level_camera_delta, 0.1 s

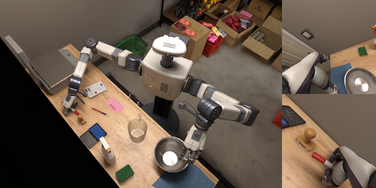R -456 1266 681, 1 100 0, -60 0 -80, 18, tips 17 24 106, 17 70 108, 6 44 75, -10 40 66, -22 39 60. L 216 881 291, 0 100 0, 45 0 90, 96, tips 15 12 123, 21 -106 124, 4 -106 125, -13 -107 122, -28 -104 102. Base. Camera 1270, 1 84 54, 100 -2 0

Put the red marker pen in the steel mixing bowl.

R500506500500500500501t500500501i500500500m500500500r500499500l500500500 L500500500 B500500500
